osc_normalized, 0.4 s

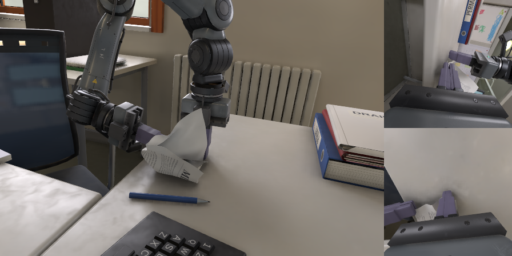R 540 16 13, 2 1 -100, 99 -10 2, 0. L 449 20 21, 96 -12 -24, 24 -3 97, 2. Base. Camera 599 -557 291, -14 92 -36, 98 18 7

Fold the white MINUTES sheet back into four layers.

[0.000, 0.000, 0.000, 0.000, 0.000, 0.000, 1.00, -0.001, 0.005, 0.017, 0.011, 0.028, -0.004, 0.67, 0.000, 0.000, 0.000]
